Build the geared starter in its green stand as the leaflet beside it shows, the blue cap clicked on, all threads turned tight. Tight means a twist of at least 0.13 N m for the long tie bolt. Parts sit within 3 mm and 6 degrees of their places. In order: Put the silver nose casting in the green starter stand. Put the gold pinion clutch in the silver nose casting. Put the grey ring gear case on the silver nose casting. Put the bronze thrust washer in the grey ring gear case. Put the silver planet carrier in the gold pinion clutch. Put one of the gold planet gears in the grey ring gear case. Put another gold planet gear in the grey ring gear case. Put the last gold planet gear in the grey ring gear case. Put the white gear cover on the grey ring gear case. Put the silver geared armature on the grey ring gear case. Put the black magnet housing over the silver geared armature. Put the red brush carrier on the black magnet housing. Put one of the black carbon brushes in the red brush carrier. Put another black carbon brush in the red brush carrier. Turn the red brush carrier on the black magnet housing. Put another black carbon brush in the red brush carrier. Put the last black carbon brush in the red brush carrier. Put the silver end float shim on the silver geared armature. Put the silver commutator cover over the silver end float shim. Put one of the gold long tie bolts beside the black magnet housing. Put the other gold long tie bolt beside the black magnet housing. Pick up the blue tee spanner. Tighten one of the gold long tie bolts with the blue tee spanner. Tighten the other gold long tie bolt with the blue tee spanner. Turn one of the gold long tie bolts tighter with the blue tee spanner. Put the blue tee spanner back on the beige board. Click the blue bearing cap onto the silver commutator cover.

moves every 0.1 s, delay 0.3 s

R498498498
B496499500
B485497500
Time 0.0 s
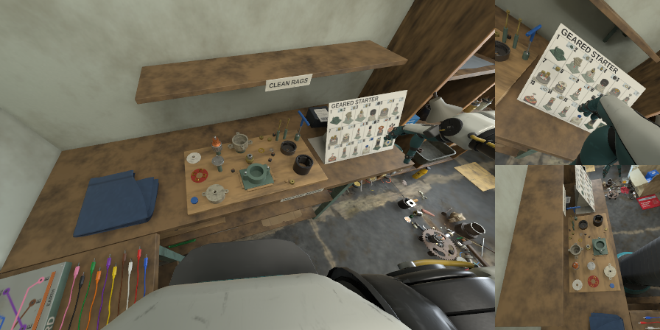C554 R640618356500600500492500600096t515488623i521606624m504606625r487607622l472604602e625555255 E496553

B470494500
B458492500
B455491500
B457492500
B466494500
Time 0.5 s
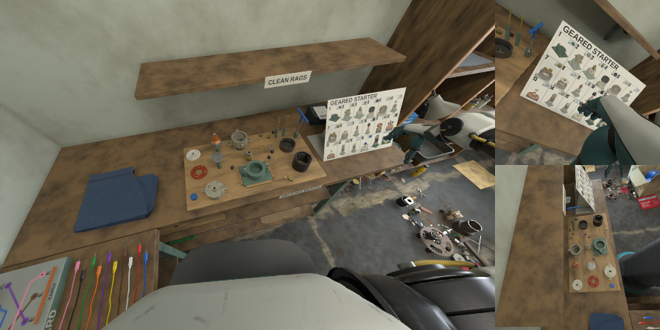C555 R641618355500600499492501600096t515488623i521606624m504606625r487607622l472604602e626554252 E496553

B480496500
hold
hold
hold
hold
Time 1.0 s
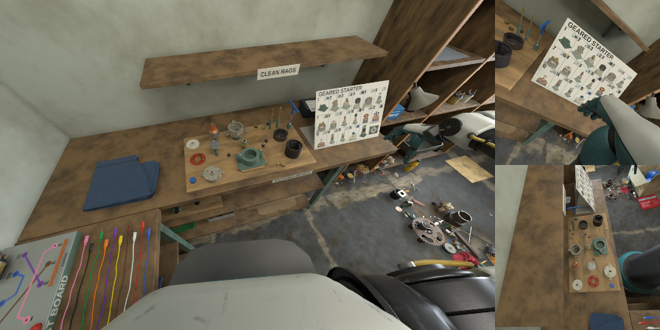C554 R639617357500600501492499600096t515488623i521606624m504606625r487607622l472604602e625555258 E496553

hold
hold
hold
hold
hold
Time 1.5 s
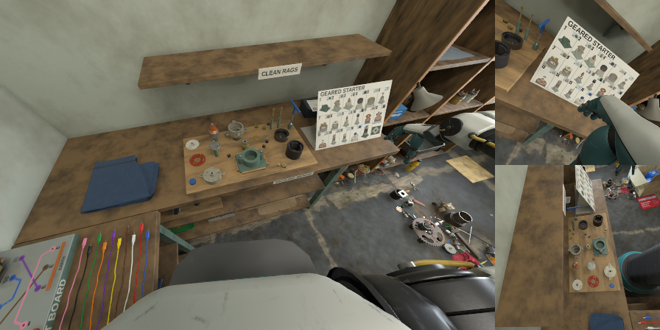C554 R640618356500600500492500600096t515488623i521606624m504606625r487607622l472604602e626555254 E496553

hold
hold
R499499498
R499501497500499499500
R499504498500499498500
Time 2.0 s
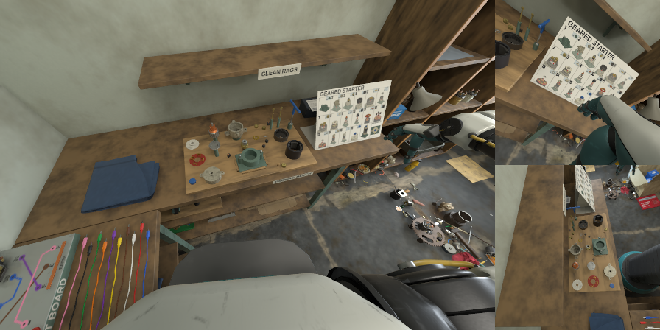C554 R640618356500600500492500600096t515488623i521606624m504606625r487607622l472604602e626555254 E496553

R499505498500499497500
R498507499500499497500
R498508500499499496500
R495509503499499496500
R493509505499499496500
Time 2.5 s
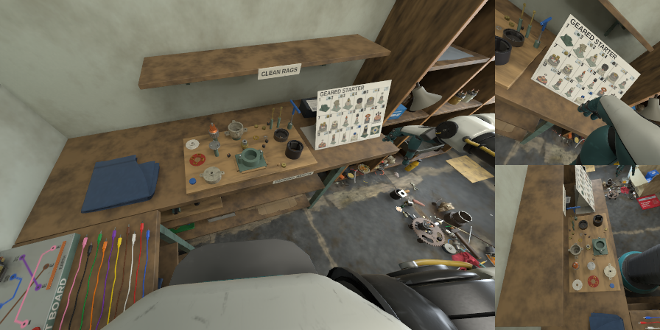C554 R640621356503600500491500600096t515488623i521606624m504606625r487607622l472604602e625560254 E496553

R491510508500499495500
R488510510500499495500
R484508514499499495500
R480505517499499495500
R475502520499500494500
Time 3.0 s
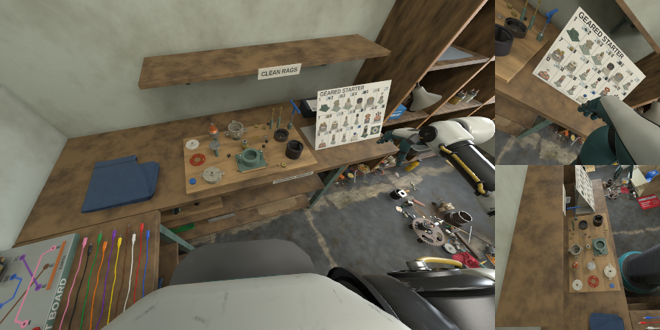C554 R638626359509600499489502599096t515488623i521606624m504606625r487607622l472604602e621576256 E496553

R472498522499500494500
R468494524499501494500
R466489524499501495500
R463484524499502495500
R462479522500502495500
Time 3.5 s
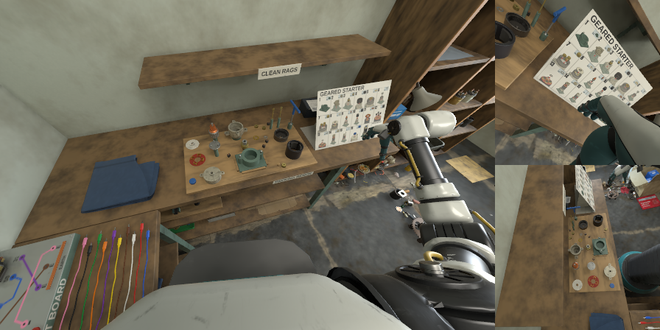C554 R627628368518598497489505599096t515488623i521606624m504606625r487607622l472604602e609596268 E496553

R459475521500502495500
R460472518499502496500
R460469516499502497500
R463469512499502497500
R465469509500502497500
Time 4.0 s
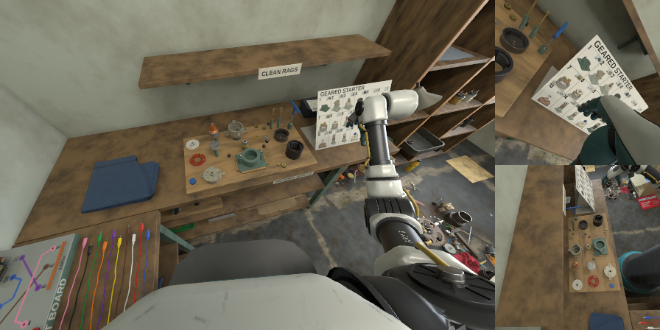C554 R607617381527596495493507600096t515488623i521606624m504606625r487607622l472604602e583605290 E496553

R468471506500502498500
R471473503500502498500
R475476502500502499500
R480480501500502499500
R486485500
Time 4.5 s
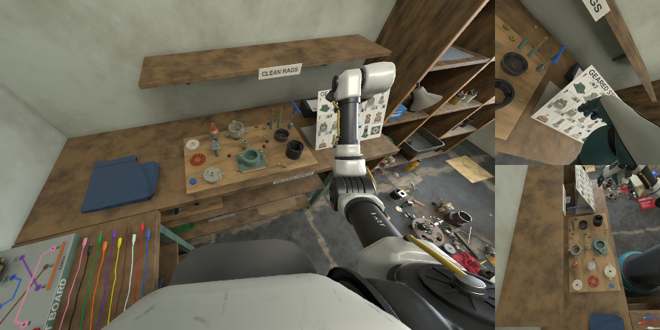C554 R591603385530595494497508600096t515488623i521606624m504606625r487607622l472604602e566602303 E496553

R491490499
R496494499
hold
hold
hold
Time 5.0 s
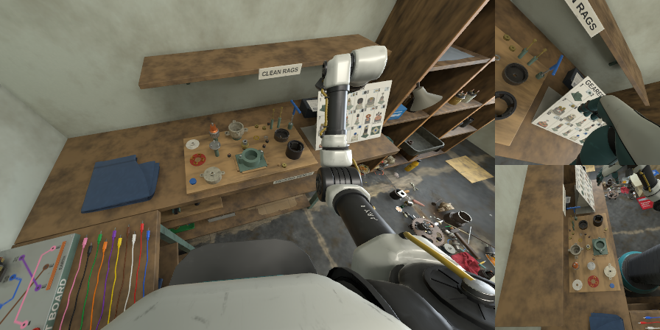C554 R585597386531595493499508600096t515488623i521606624m504606625r487607622l472604602e560599306 E496553

hold
R498498498
R498497497
hold
R498497498
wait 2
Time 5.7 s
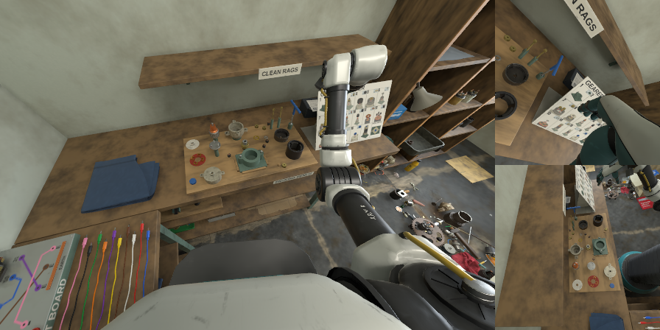C554 R584597385531595493499508600096t515488623i521606624m504606625r487607622l472604602e560599307 E496553

R499498499
R497494495
R494486489
R490486479
R486494469
R486502470
R492501482
hold
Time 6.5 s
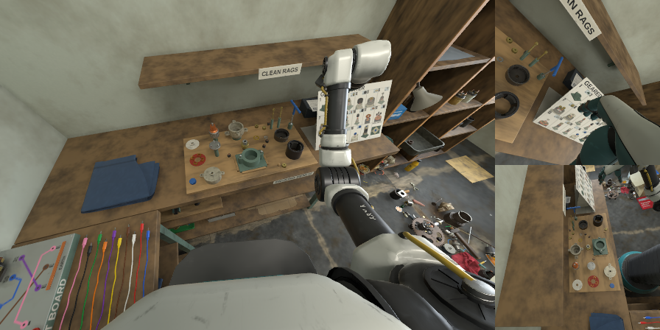C554 R582593381531595493499507600096t515488623i521606624m504606625r487607622l472604602e559600306 E496553

hold
hold
hold
hold
R498495498
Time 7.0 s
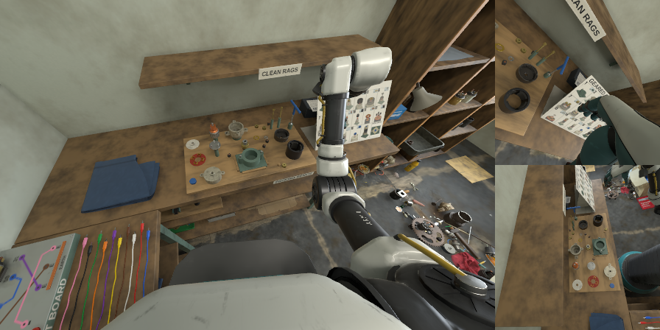C554 R579594374531595493499508600096t515488623i521606624m504606625r487607622l472604602e558604303 E496553

R498490499e501491500
R499485499e501485499
R499483499e501483498
Re502491498
hold
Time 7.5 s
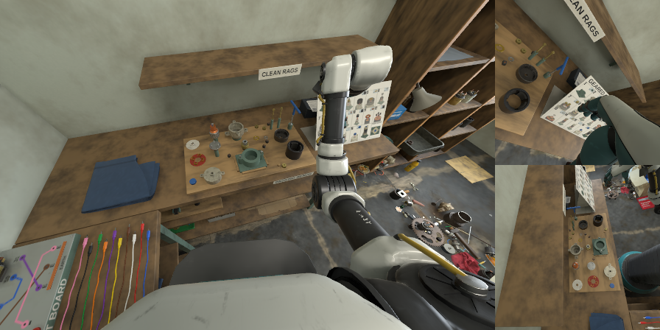C554 R579593374531595493499508600096t515488623i521606624m504606625r487607622l472604602e558605303 E496553

R499500499
hold
hold
hold
B500500502
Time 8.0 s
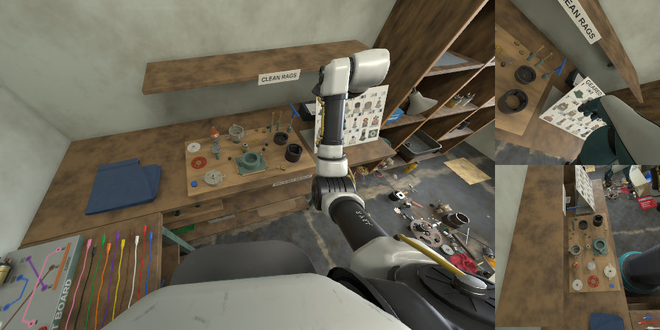C554 R579594375531595493499508600096t515488623i521606624m504606625r487607622l472604602e558604303 E496553

B500498508
B500495519
B500491531
B500488543
B500486553
B500484562
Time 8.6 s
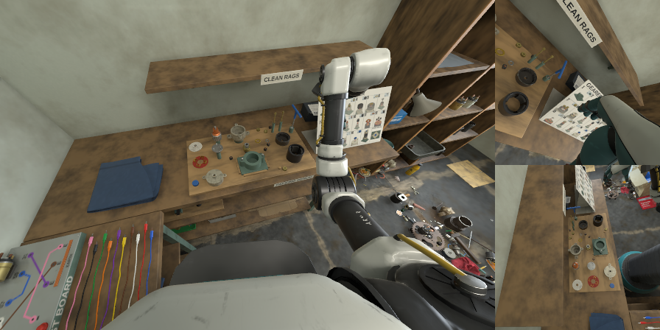C554 R579594375531595493499508600096t515488623i521606624m504606625r487607622l472604602e558604304 E496553

B500482569
B501480575
B501480578
B501479581
B501479583
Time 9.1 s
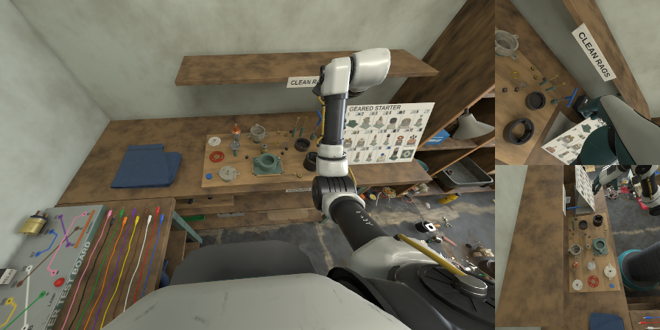C554 R579594375531595493499508600096t515488623i521606624m504606625r487607622l472604602e558604304 E496553

B501479582
B500480578
B500480574
B500482566
B501484559
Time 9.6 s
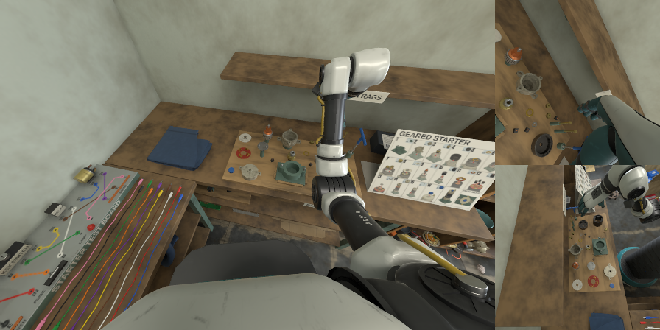C554 R579594375531595493499508600096t515488623i521606624m504606625r487607622l472604602e557604304 E496553

B500487550
B500490540
B500493529
B500496516
hold
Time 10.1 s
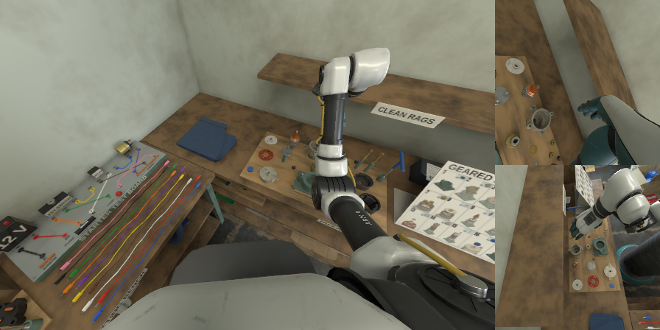C554 R579594375531595493499508600096t515488623i521606624m504606625r487607622l472604602e557604304 E496553

hold
hold
hold
hold
E495499
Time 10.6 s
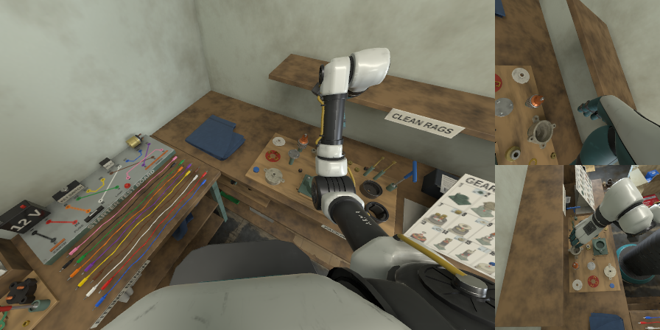C554 R579594375531595493499508600096t515488623i521606624m504606625r487607622l472604602e557604303 E496553

E474497
E441493
E408489
E385486
E380485
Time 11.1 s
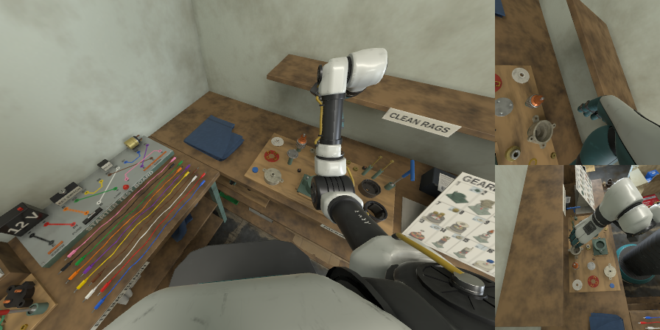C554 R576594376531595494496508600096t515488623i521606624m504606625r487607622l472604602e556604305 E494553

E395487
E428491
hold
hold
hold
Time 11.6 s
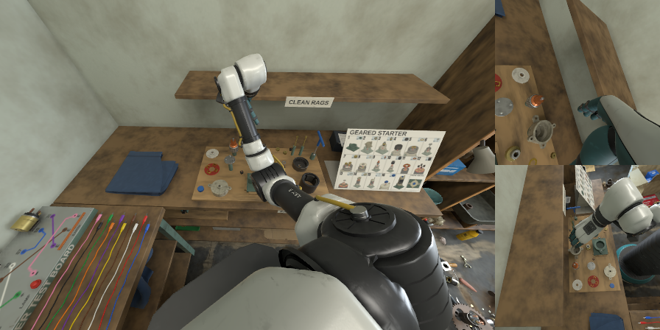C550 R493595394530595511446508584096t515488623i521606624m504606625r487607622l472604602e512605322 E464549

hold
hold
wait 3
Ri501500500r500487501l500497502
Ri502500500m501500500r500460494l502476507
Ri502500500m502500500r502440468l506444494
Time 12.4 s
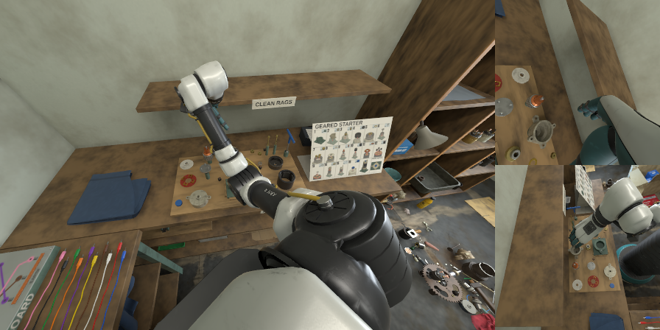C549 R471596391528595515435508576096t515488623i521606624m504606625r487607622l472604602e500606323 E456549

Rm502500500r503451451l507440465
Rr503478455l504464454
Rl501493468
Rr500500492l500501487
Rt500502501i500498501m500498500r500500497l501501495
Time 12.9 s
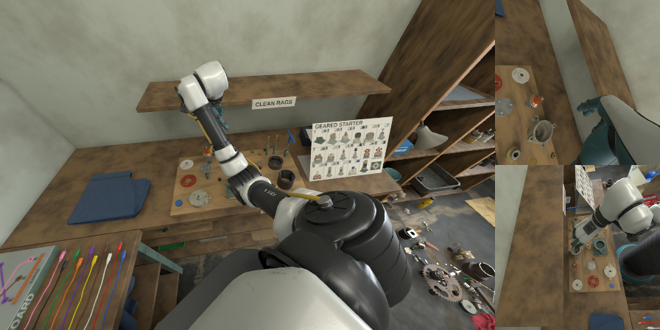C549 R471596391528595515435508576096t515488623i523606624m506606625r489544591l477547595e500606323 E456549

R501510503499498502500t500504501i500496501
R503527511497496504500t500501500i500498501m500499500
R506541517496495506500t500501500m500498500l500500499
R507544518496495507500
R506543517496495507500m500499500
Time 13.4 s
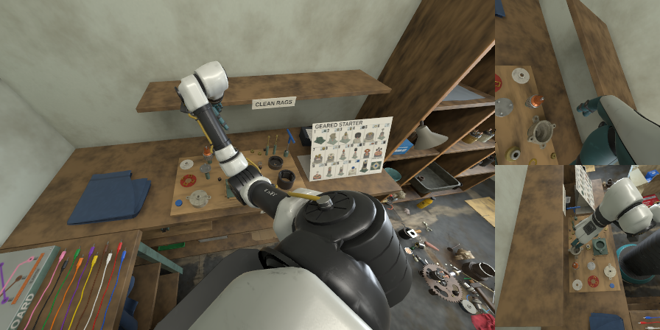C549 R471597392527595515435507575096t515490624i523603625m506605625r490540566l479539560e501606323 E456549

R505542517496495507500
R505542517496494507500
R505543518496494507500
R506543518497494507500
R506543518497495507500
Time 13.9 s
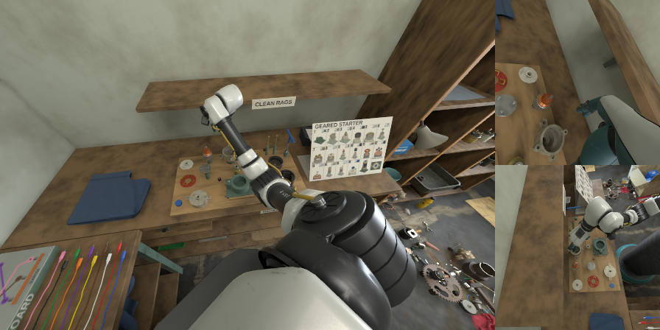C549 R473621402515599508427506568096t515491624i523603625m506603625r490540566l479539560e521611324 E456549

R506543517497495507500
R505542518496495506500
R503529512498496505500
R501512505
hold
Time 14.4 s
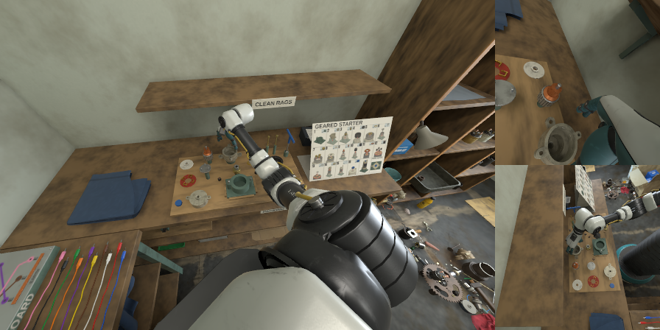C549 R475641410504600502421502561096t515491624i523603625m506603625r490540566l479539560e526611325 E456549

hold
R500498498
R500501498
R500510497
R500517496499500499500
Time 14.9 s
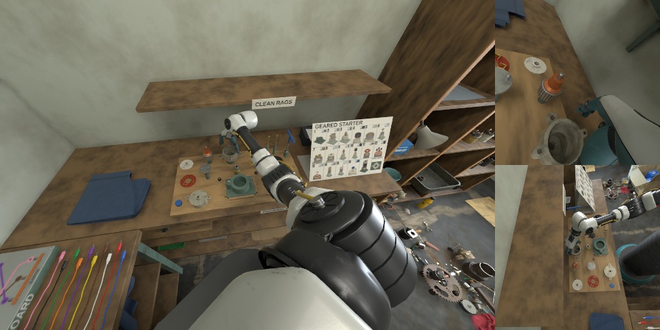C549 R476649413500600500419500558096t515491624i523603625m506603625r490540566l479539560e526609327 E456549

R500517496
R500511498
R500505499
hold
R500498498
